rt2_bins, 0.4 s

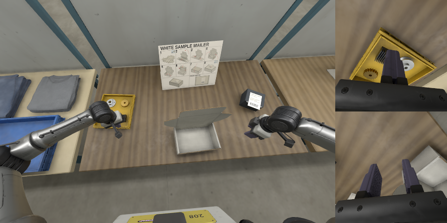R 327 -432 182, 0 -1 -100, -75 66 0, 40. L 434 266 119, 0 0 -100, -33 94 0, 0. Base. Head -4 66. Camera 219 -4 734, 41 -3 -91, -7 -100 0

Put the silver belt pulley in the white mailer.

0 128 128 128 128 128 128 147 144 171 116 128 128 58 146 128 128 128 128 128
